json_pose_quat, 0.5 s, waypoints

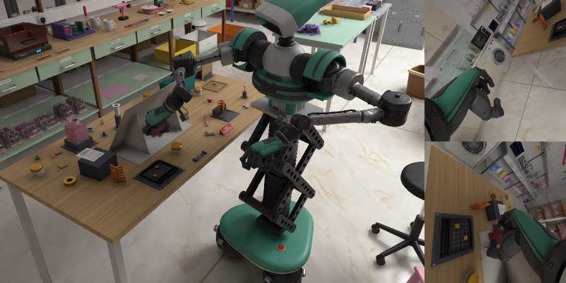R 568 -195 190, -11 -29 -95, 91 -41 2, 15, tips 18 25 106, 17 67 108, 6 45 63, -10 43 56, -22 42 51. L 508 281 230, 33 4 -94, -84 47 -28, 18, tips 17 -24 106, 17 -70 108, 6 -44 74, -10 -40 66, -21 -39 60. Base. Camera 1312 954 1004, -57 -62 -53, -74 68 0
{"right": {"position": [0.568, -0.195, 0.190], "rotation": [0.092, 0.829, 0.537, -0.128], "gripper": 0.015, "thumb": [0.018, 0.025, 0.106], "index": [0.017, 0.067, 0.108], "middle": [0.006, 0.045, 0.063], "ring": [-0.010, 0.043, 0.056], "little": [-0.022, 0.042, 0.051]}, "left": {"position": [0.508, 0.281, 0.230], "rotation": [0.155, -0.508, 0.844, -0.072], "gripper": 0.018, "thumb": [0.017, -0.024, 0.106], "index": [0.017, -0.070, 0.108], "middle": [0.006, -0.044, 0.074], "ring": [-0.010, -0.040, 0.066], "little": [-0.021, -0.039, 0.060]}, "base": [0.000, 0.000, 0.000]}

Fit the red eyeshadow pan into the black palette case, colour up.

{"right": {"position": [0.575, -0.185, 0.071], "rotation": [0.079, 0.858, 0.486, -0.146], "gripper": 0.001, "thumb": [0.018, 0.029, 0.104], "index": [0.018, 0.060, 0.105], "middle": [0.006, 0.045, 0.064]}, "left": {"position": [0.507, 0.280, 0.230], "index": [0.016, -0.070, 0.108], "little": [-0.020, -0.039, 0.060]}}
